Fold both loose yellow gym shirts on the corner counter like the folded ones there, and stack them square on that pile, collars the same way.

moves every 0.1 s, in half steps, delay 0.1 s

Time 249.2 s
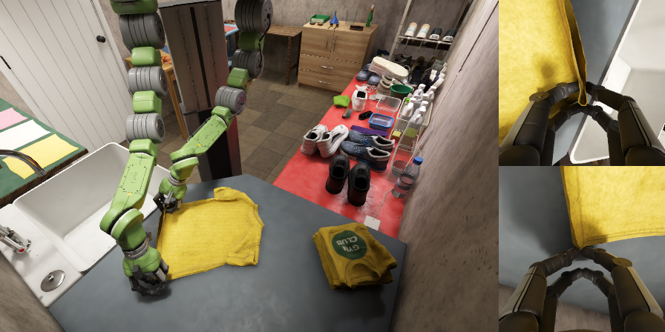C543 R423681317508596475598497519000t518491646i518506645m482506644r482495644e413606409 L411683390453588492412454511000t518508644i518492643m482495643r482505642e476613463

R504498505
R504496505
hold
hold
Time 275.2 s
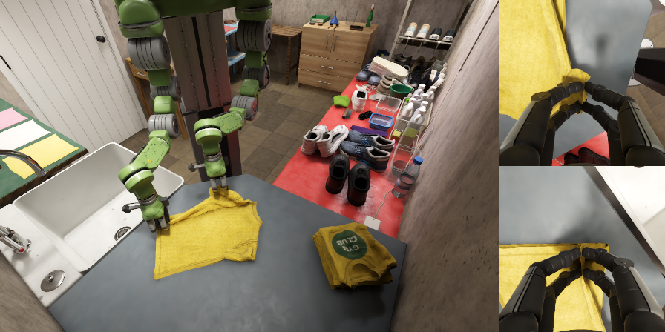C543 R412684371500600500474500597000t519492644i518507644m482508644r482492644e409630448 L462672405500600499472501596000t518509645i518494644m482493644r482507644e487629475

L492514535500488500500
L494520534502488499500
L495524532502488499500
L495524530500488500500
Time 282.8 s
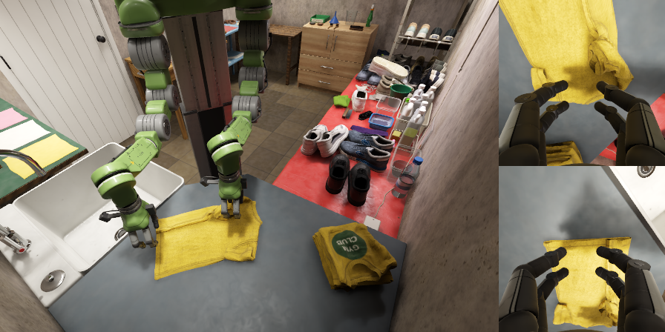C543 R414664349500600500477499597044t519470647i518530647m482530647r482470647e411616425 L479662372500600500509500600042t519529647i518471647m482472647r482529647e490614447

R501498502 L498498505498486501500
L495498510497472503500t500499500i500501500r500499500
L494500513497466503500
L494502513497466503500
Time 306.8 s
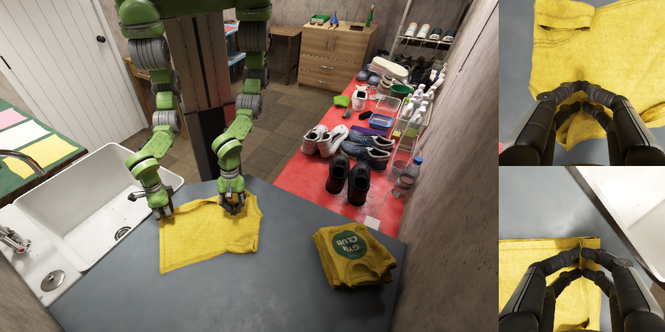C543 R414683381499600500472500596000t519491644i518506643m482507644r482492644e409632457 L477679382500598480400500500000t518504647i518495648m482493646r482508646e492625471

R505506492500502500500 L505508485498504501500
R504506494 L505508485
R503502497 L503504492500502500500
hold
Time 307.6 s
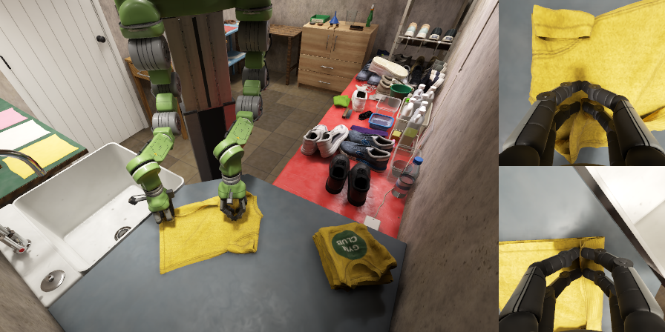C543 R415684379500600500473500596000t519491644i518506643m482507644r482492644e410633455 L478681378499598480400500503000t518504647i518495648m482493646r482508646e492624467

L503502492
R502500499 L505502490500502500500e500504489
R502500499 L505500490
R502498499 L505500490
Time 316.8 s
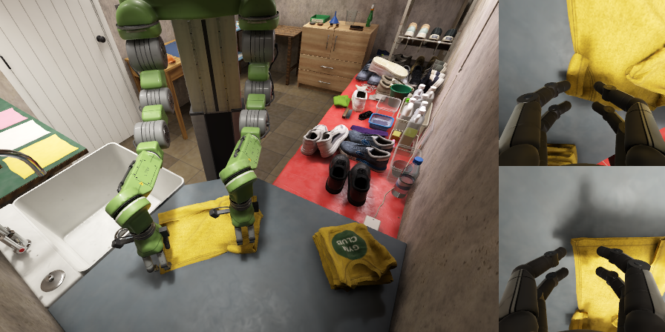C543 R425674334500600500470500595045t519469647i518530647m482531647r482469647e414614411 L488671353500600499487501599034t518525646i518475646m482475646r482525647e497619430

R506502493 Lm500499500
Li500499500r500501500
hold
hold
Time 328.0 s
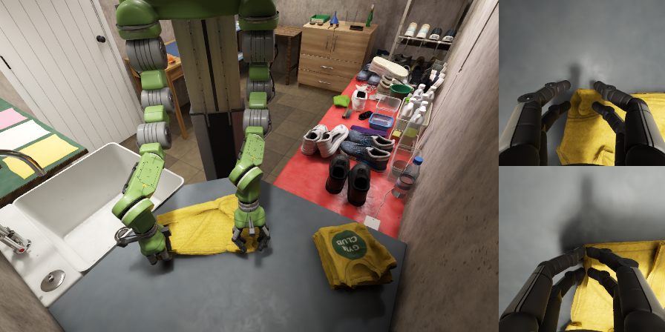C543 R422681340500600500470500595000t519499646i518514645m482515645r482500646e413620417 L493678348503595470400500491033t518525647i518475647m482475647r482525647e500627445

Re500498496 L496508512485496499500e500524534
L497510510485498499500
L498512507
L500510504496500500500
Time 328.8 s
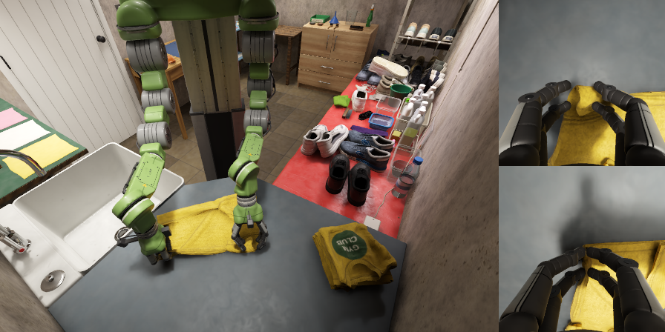C543 R423681340500600500470500595000t519499646i518514645m482515645r482500646e413620417 L492683351505591458401500488033t518525647i518476647m482475647r482525647e500632453

Lt500497499i500506498m500506498r500495498
Lt500498500i500503500m500502500r500498500
L498498501t500498499i500504499m500504499r500496499
L496498501t500493498i500510497m500510497r500490497
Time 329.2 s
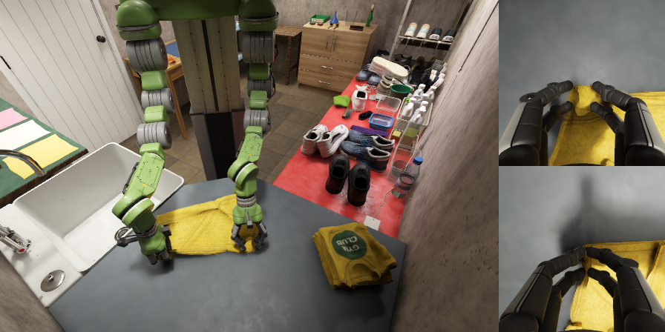C543 R423681340500600500470500595000t519499646i518514645m482515645r482500646e413620417 L492683351505591458401500488027t518522646i518479646m482478646r482522646e500632453

Lt500497501i500501501m500502501r500498501
L499500503t500496500i500507499m500506499r500494499
L498500501t500502502i500498502m500498502r500502502
L496498501t500499500i500502500m500501500r500499500
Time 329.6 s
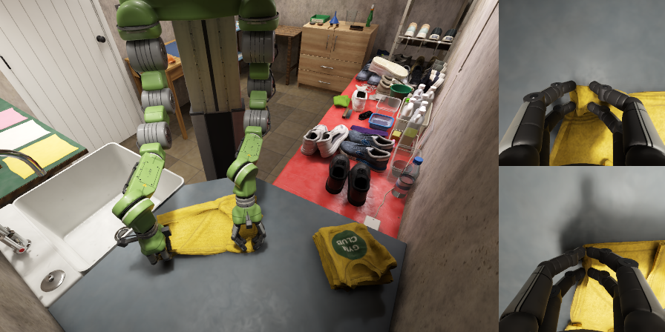C543 R422681340500600500470500595000t519499646i518514645m482515645r482500646e413620417 L492683351505591458401500488018t518518646i518484646m482483646r482517646e499632453

L496498501t500494498i500508497m500508498r500492498
Lt500496500i500501501m500502501r500498501
L499498503t500497499i500505499m500505499r500496499
L496498501t500501502i500498502m500498502r500502502
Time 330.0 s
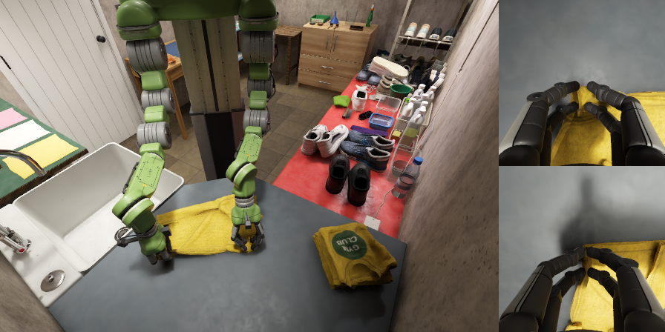C543 R422681340500600500470500595000t519499646i518514645m482515645r482500646e413620417 L491684351505591458401500488009t518514645i518489645m482488645r482512645e499632453

Lt500499500i500501500m500502500r500499500
Lt500494498i500508497m500508497r500492497
L499498503t500497500i500500501m500501500r500498500
L496498501t500496499i500505498m500506498r500495498
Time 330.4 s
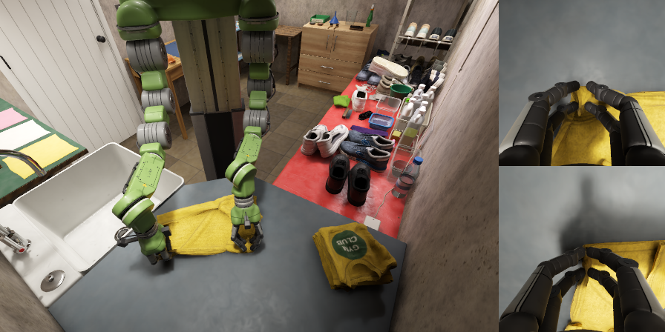C543 R422681340500600500470500595000t519499646i518514645m482515645r482500646e413620417 L490684350505591458401500488002t518511645i518492645m482491645r482509645e499632453

Lt500502502i500498502m500499502r500502502
Lt500499499i500503499m500503499r500498499
L499498503t500492497i500512495m500512495r500488495
Lt500497501i500502501m500503501r500497501
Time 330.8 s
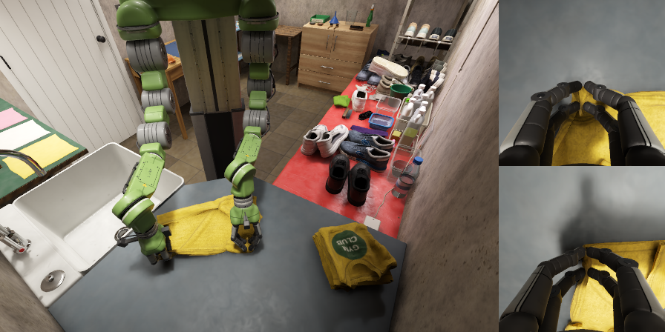C543 R422681340500600500470500595000t519499646i518514645m482515645r482500646e413620417 L490684350505591458401500488002t518511646i518492646m482491646r482510646e499632453

Li500500502m500498501r500503502
Lt500497501i500502502r500503501
Lt500495500i500504500
Lt500494500i500506500m500499500
Lt500493499i500506499
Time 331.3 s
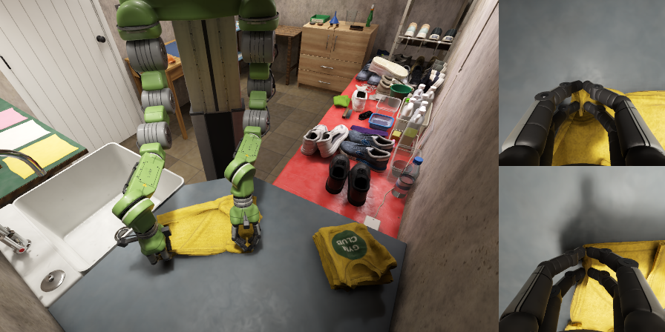C543 R422681340500600500470500595000t519499646i518514645m482515645r482500646e413620417 L490683350505591458401500488000t518507648i518494648m482490646r482511647e499632453

Lt500490495i500514493m500511496r500488496
Lt500480489i500529483m500526487r500474487
Lt500472481i500540470m500535477r500464477
Lt500471481i500541469m500537475r500463475
L500492506
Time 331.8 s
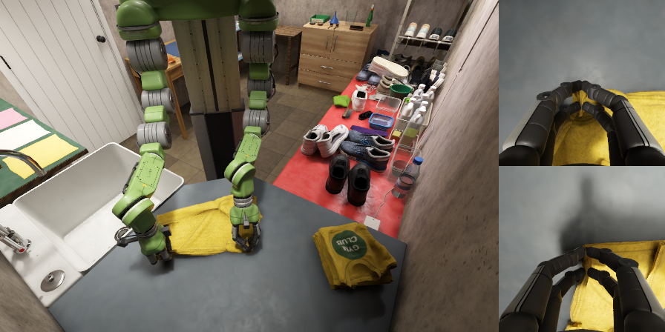C543 R422681340500600500470500595000t519499646i518514645m482515645r482500646e413620417 L490683350505591458401500488000t518504647i518495648m482492646r482508646e499632453

L498484511503500501500
L497478514504500500500
L497478514506500500500
L498480511506500500500
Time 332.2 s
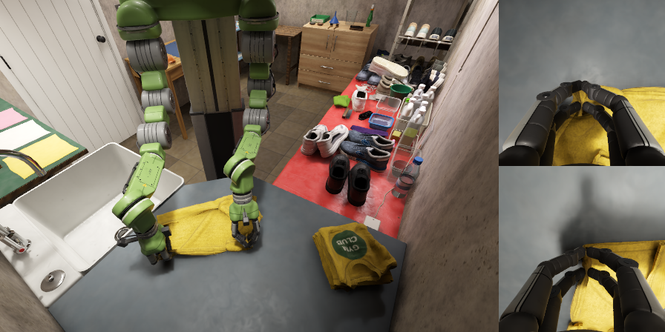C543 R423681340500600500470500595000t519499646i518514645m482515645r482500646e413620417 L489680352504592460401500488000t518504647i518495648m482493646r482508646e499631453

L499484509504500500500
L500490506
hold
hold
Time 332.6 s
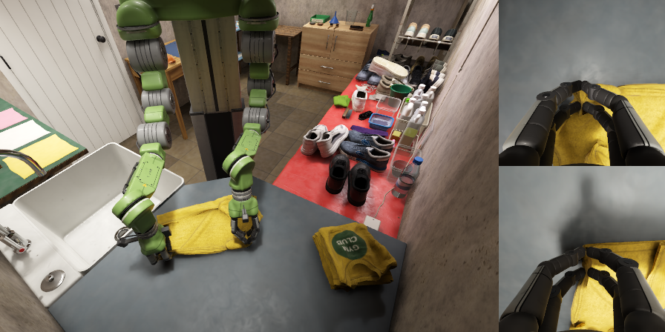C543 R422681340500600500470500595000t519499646i518514645m482515645r482500646e413620417 L489678354504593463401500488000t518504647i518495648m482493646r482509646e499630453

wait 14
R498496507 L496490512503500501500
R498494511 L493482520
R496494512 L492480524503500501500
R497496514 L492482524
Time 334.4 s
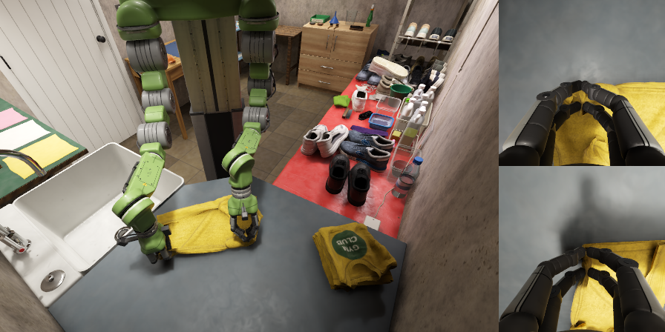C543 R422681341500600500470500595000t519499646i518514645m482515645r482500646e413620418 L488676356504593464401500488000t518504647i518495648m482493646r482509646e499629454

R498496511 L490486525504500500500
R498496511 L490488523
R498498511 L492492524504500500500
R497498514 L492494524504500500500
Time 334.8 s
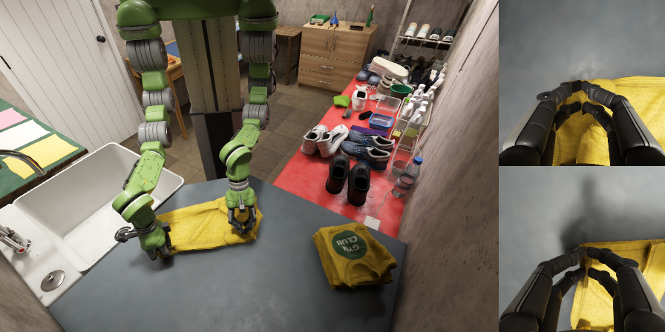C543 R422680344500600500470500595000t519499646i518514645m482515645r482500646e412621421 L486673361504594466401500488000t518504647i518495648m482493646r482509646e499628458

R498498516 L492498524504500500500
R497498514 L490498525
R497500514 L491500527504498500500
R497502514 L491500527
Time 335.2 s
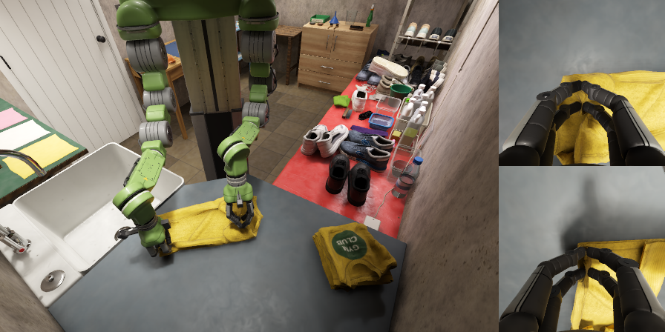C543 R421680346500600500470500595000t519499646i518514645m482515645r482500646e412623424 L484672367503595469401500488000t518504647i518495648m482493646r482509646e499628461

R497502514500502500500 L491500527504498500500
R497500514 L490500525
R497500514 L492500524504500500500
R497502514 L492502524504500500500
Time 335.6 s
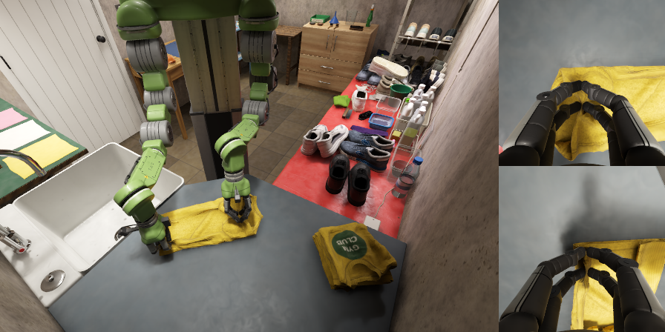C543 R420681349500600500471500596000t519499646i518514645m482515645r482500646e411624426 L482672372504596471401500487000t518504647i518495648m482493646r482509646e499628464

R496504512 L492502523
R496504512 L492504524503498501500
R498504511 L492506523
R498506511 L492508523502498499500
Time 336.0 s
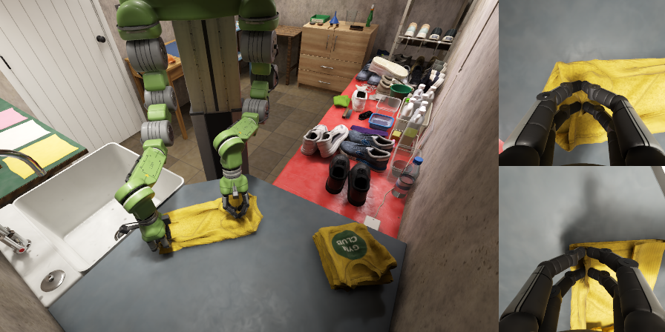C543 R419681351500600500471500596000t519499646i518514645m482515645r482500646e411625428 L481673376503596473401500486000t518504647i518495648m482493646r482509646e499628466

R498506511 L493510522502498499500
R497506510 L493512522504500500500
R497508510 L493512520
R497508510 L494512517
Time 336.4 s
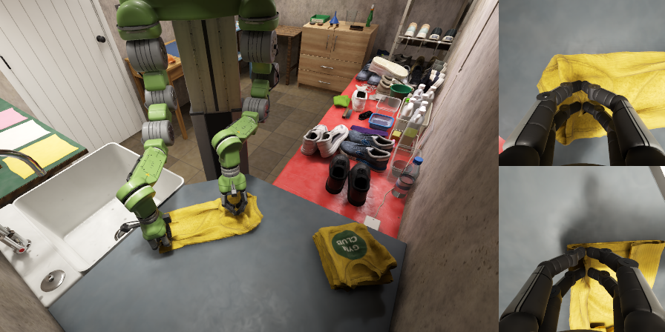C543 R419683353500600500471500596000t519499646i518514645m482515645r482500646e410627430 L479676381504597476401500485000t518504647i518495648m482493646r482509646e499628470

R498506507 L496506512500498500500
hold
hold
hold
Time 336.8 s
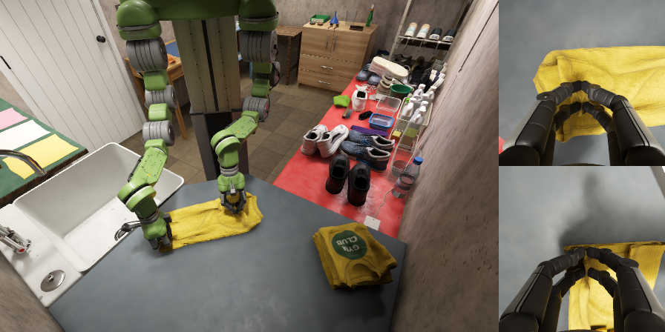C543 R419684354500600500471500596000t519499646i518514645m482515645r482500646e410627431 L478677383504597476401500484000t518504647i518495648m482493646r482509646e500629471

hold
hold
R501498502
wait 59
R502498499 L498502507
R502496495 L497504510503500501500
R503496492 L496506512
R503496490 L496506512
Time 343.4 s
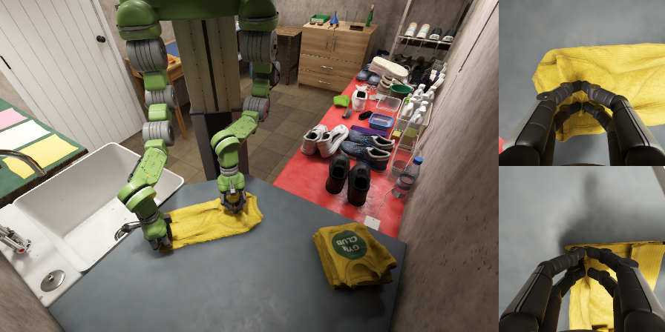C543 R419684353500600500471500596000t519499646i518514645m482515645r482500646e410627429 L478678384503597477401500484000t518504647i518495648m482493645r482509646e500629471

R503496492 L495506515502500499500
R503494492 L496504512
hold
L500500504
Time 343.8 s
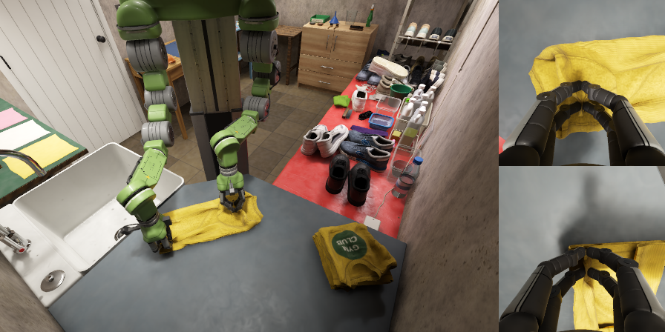C543 R420684351500600500471500596000t519499646i518514645m482515645r482500646e411626428 L477679386504597478401500484000t518504647i518495648m482493645r482509646e500629473

hold
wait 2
R500498504t500524483i500464479m500464480r500534474 Lt500473482i500540470m500535476
R498500505t500516489i500471486m500471487r500524483 Lt500480488i500531480m500527485r500471484
R498500507t500499497i500488497m500487497r500503496 Lt500497496i500508493m500508496r500490495
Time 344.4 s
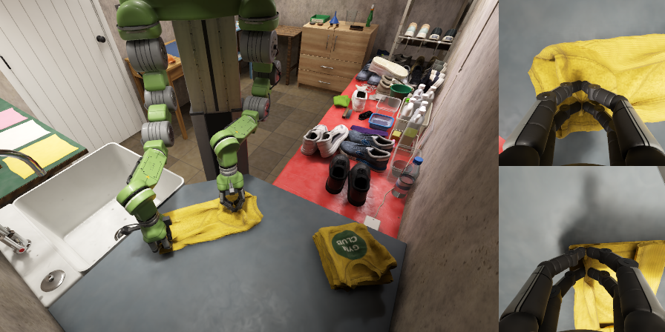C543 R420684351500600500471500596000t519499646i518514645m482515645r482499646e411626428 L477679387504597478401500484000t518504647i518495648m482493645r482509646e500629473

R498500507t500492500i500496501m500494501r500492500 Lt500503499i500498498m500500501r500498500
R498500507t500487501i500504502m500502502r500486501 Lt500508500i500491499m500493501r500505500
Rt500491501i500504502m500501501r500490500 Lt500504500i500496500m500496501r500502500
R500498506t500490501i500508502m500507501r500489501 Lt500508500i500492500m500491500r500507500
